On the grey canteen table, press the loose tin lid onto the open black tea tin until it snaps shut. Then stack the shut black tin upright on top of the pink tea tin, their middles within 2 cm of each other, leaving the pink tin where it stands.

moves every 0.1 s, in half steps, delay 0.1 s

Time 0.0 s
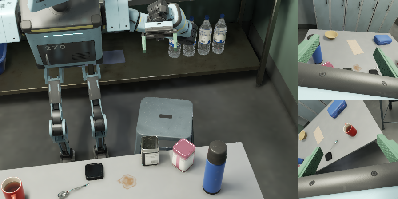C544 R326791597523556420408539501110e263814662 L513775610502521402400510500110e547820702

hold
L494512493502500501500
L487530484505500504500
L474554473510498506500
L463576462516498508500
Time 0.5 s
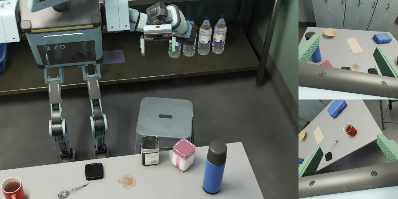C544 R326791597523556420408539501110e263814662 L511779608501524403400507501110e547820702

L457586457516500508500e499492480
L454590454518500509500e494514457
L450590452518498509500
L447590453518498509500
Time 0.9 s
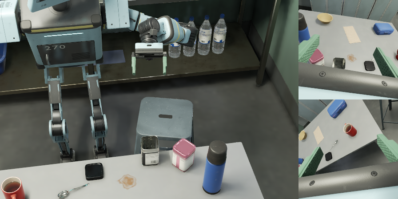C544 R326791597523556420408539501110e263814662 L501798598500536407400501500110e546820697

L445588455519498507500
L442588456519498507500
L442586457517496505500
L441584459516496504500
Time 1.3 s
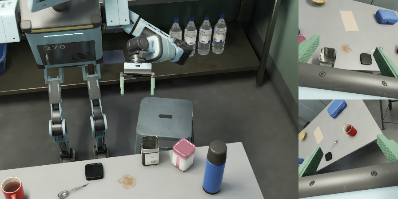C544 R326791597523556420408539501110e263814662 L489817588499548413400495498110e539832680

L440580461514496503500
L437582462513496501500
L437582462511496500500
L439584465511496500500
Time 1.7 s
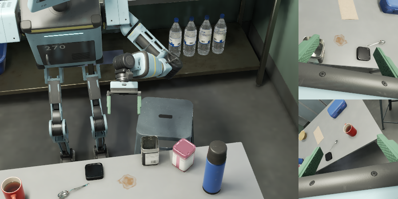C544 R326791597523556420408539501110e263814662 L475835579501557418400494494110e527842668

L438582467510496497500
L440578468508496497500e458514466
L440578468505494498500e487472456
L445574470503494497500e502440445
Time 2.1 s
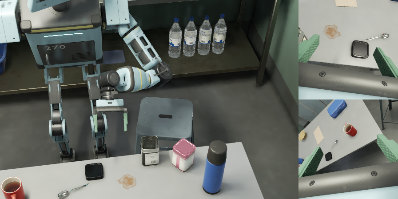C544 R326791597523556420408539501110e263814662 L461853571505563422401496490110e515849660

L449576471503496497500e494434439
L447578470505496498500e476442437
L450572474503496497500e463456442
L462554481503496499500e465474458
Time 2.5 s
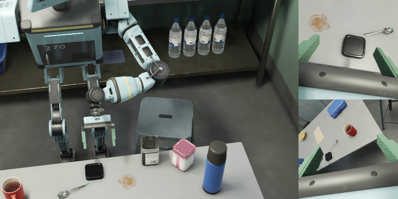C544 R326791597523556420408539501110e263814662 L449870565510565424401499486110e512837647

L477536489503498499500e474488474
L489516496e487496489
Le497498497
hold
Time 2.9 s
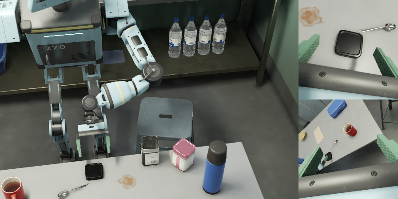C544 R326791597523556420408539501110e263814662 L444876562512565425401500485110e506833640

hold
L498512488
L496526477e484500492
L494540467e478496485
L496546462e474496483
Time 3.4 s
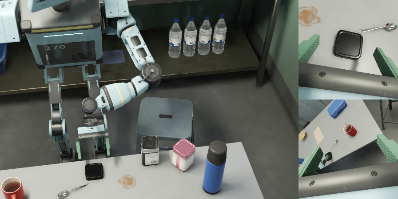C544 R326791597523556420408539501110e263814662 L444879560511565425401500485110e504833639

L497548469e474498485
L501540477e478496489
L501538486e484498492
L499532491e488498493
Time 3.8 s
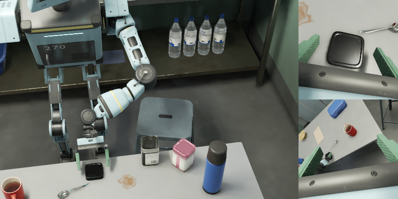C544 R326791597523556420408539501110e263814662 L443889553511565425401500485110e499832636

L500518496e493498495
L501504498
hold
L500500500500500500460
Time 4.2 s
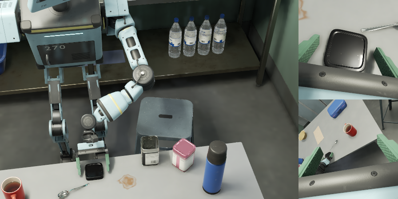C544 R326791597523556420408539501110e263814662 L443894552511565425401500485110e497832635

L500500500500500500460
L499502502500500500460
L499502502500500500460
L500500500500500500460
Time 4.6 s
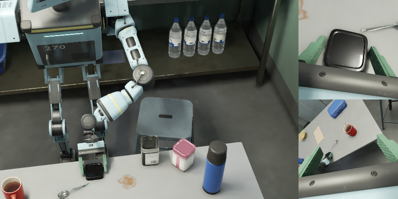C544 R326791597523556420408539501110e263814662 L443894552511565425401500485081e497832635

L500500500500500500490
L500500500500500500490
L500500500500500500490
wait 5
L511482504500498500500
L525458512500494500500
L541434521500490500500
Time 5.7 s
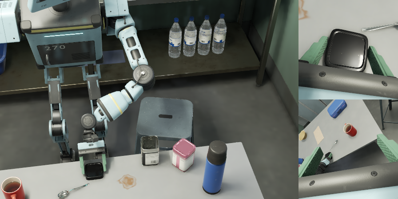C544 R326791597523556420408539501110e263814662 L444892552512565425401500485080e498832635

L552422527500490500500e555456513
L561418531500490500500e564450519
L568420535500492500500e568452529
L574428540500494500500e573458539
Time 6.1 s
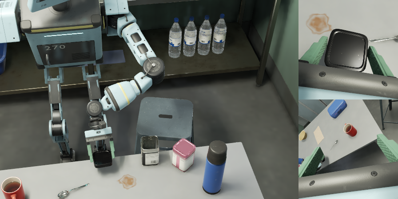C544 R326791597523556420408539501110e263814662 L455876558517565426403500478080e510823638

L580432542e574458551
L583444546e576464562
L585452546500504500500e575464573
L590470551502506501500e575470588
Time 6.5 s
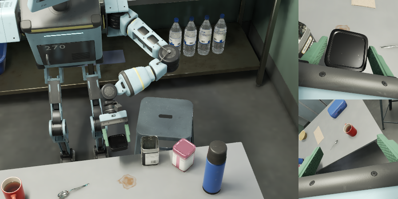C544 R326791597523556420408539501110e263814662 L472861567519565426403500475080e526814649

L591482553502508501500e569474598
L591496553500512500500e559480605
L585510551500514500500e549486605
L566516539500510500500e533490584
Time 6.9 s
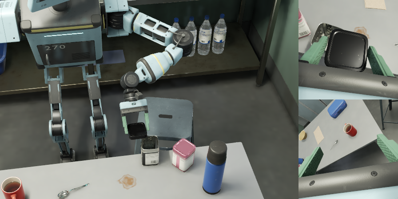C544 R326791597523556420408539501110e263814662 L492857578514565425402500482080e542808671

L545514527500508500500
L523510513
hold
L500500500
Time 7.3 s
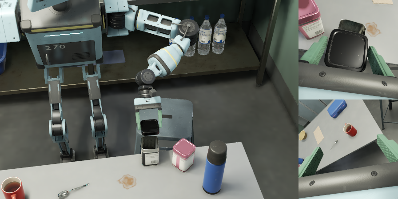C544 R326791597523556420408539501110e263814662 L503860585509565425401500488080e547807684

hold
L499500497
L501502486494502504500
L503504471487504510500
L504508458481502514500
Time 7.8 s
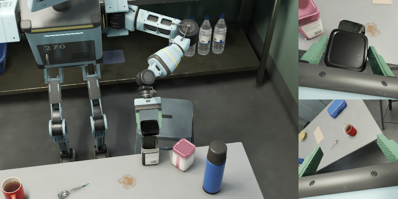C544 R326791597523556420408539501110e263814662 L503860584508564424401499489080e546807684

L504514452481502514500
L505516455486502509500
L505514459491500507500
L504510474
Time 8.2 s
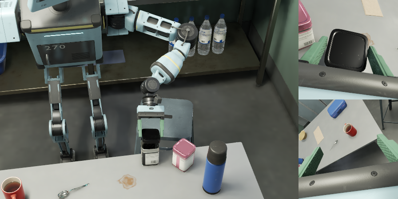C544 R326791597523556420408539501110e263814662 L504863574500555416401488491080e545811682

L501506486502500501500
L498504493513502501500e495484479
L495504496523502503500
L491504496519502501500
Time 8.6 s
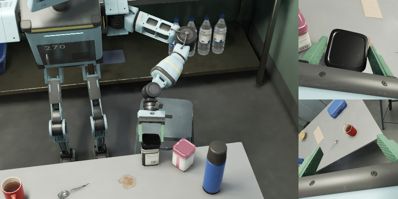C544 R326791597523556420408539501110e263814662 L504865570499557418401486491080e544811678

L488504497512502498500
L492506499504500489500
L494508500504500480500
L496510500503500482500
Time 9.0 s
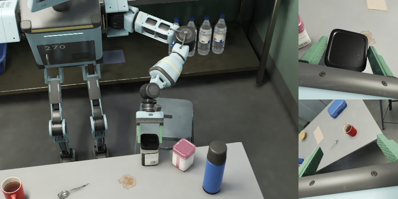C544 R326791597523556420408539501110e263814662 L502866569501565424401490491080e543809674

L500510500500500489500
L500506500500500496500
L500502500
hold
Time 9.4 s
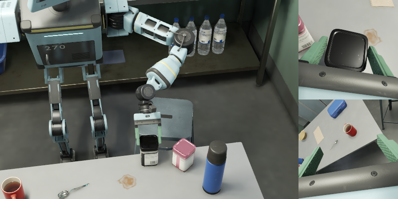C544 R326791597523556420408539501110e263814662 L502868569507565424400500491080e542810671

hold
L502512501
L500524500502500501500
L499528497
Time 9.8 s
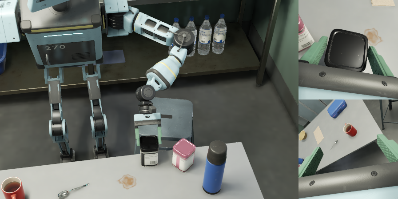C544 R326791597523556420408539501110e263814662 L502869569507565424400500491080e542811671

L501534498504500500500e494506489
L501536498e494506489
Le497502492
L500518500504500501500
